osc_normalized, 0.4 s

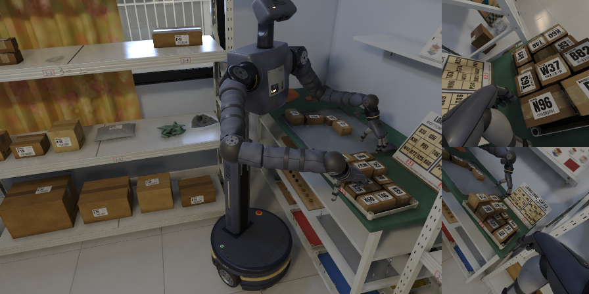R 558 -194 246, 3 13 -99, 23 96 14, 96, tips 15 -12 123, 21 106 124, 4 106 125, -13 107 122, -28 104 102. L 473 348 147, -20 9 -98, -94 28 22, 81, tips 15 1 125, 21 -95 126, 4 -95 125, -12 -95 122, -27 -93 108. Base. Camera 806 -1077 940, -60 61 -52, 73 68 -4

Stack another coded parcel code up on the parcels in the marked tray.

[0.000, 0.000, 0.000, 0.000, 0.000, 0.000, -1.00, 0.000, 0.000, 0.000, 0.000, 0.000, 0.000, 0.000, 0.000, 0.000, 0.000, 0.000, 0.000, 0.000, 0.000, 0.000, -0.417, 0.438, -0.015, 0.025, -0.072, 0.374, -0.70, 0.000, 0.000, 0.000, 0.000, 0.000, 0.000, 0.000, 0.000, 0.000, 0.000, 0.000, 0.000, 0.000, 0.000, 0.000, 0.000, 0.000, 0.000]
